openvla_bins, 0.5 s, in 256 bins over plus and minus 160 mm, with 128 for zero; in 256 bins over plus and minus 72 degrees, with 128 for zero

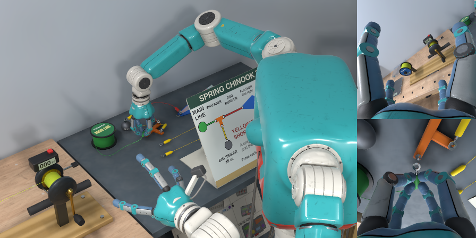R -122 43 2067, 2 82 57, 61 44 -66, 10, tips 0 -11 122, 13 0 122, 0 12 122, -12 0 122. L -68 141 1246, -64 -37 68, 76 -42 49, 126, tips 0 73 123, 73 0 123, 0 -73 123, -73 0 123. Base. Camera 1258, -3 -82 -57

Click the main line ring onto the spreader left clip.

131 131 136 129 125 132 0 128 128 128 128 128 128 128 128 128 128 128 128 128 128 128 128 128 128 255 128 128 128 128 128 128 128 128 128 128 128 128 128 128 128
